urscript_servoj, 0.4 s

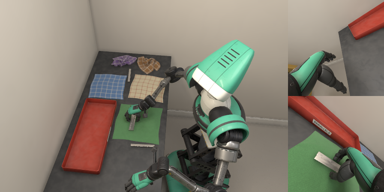R joints 33 50 -47 123 18 -86 70, 469 -192 872, 4 0 -100, 96 -29 4, 42, tips 15 18 125, 24 75 126, 6 75 125, -10 40 66, -21 39 59. L joints 30 46 0 116 45 -96 19, 497 329 1034, 0 0 -100, -100 0 0, 96, tips 15 12 123, 21 -106 124, 4 -106 125, -13 -107 122, -28 -104 102. Torso joints 276. Base. Camera 551 836 2229, -10 -67 -74, -99 15 0
servoj([0.5772, 0.8703, -0.8156, 2.1460, 0.3058, -1.4949, 1.2260]) # right
rq_move(144) # right
set_thumb([0.015, 0.018, 0.125]) # right
set_index([0.024, 0.075, 0.126]) # right
set_middle([0.006, 0.075, 0.125]) # right
set_ring([-0.010, 0.040, 0.066]) # right
set_little([-0.021, 0.039, 0.059]) # right
servoj([0.5255, 0.8077, -0.0055, 2.0321, 0.7893, -1.6796, 0.3338]) # left
rq_move(0) # left
set_thumb([0.015, 0.012, 0.123]) # left
set_index([0.021, -0.106, 0.124]) # left
set_middle([0.004, -0.106, 0.125]) # left
set_ring([-0.013, -0.107, 0.122]) # left
set_little([-0.028, -0.104, 0.102]) # left
set_torso([0.276])
set_base([0.000, 0.000, 0.0000])

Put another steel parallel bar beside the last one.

servoj([0.5883, 0.9346, -0.7440, 2.1902, 0.4028, -1.5156, 1.1902]) # right
set_thumb([0.015, 0.019, 0.125]) # right
set_index([0.023, 0.076, 0.126]) # right
set_middle([0.006, 0.076, 0.125]) # right
set_little([-0.021, 0.039, 0.060]) # right
servoj([0.5260, 0.8076, -0.0061, 2.0330, 0.7890, -1.6803, 0.3345]) # left
set_base([0.000, 0.000, -0.0003])
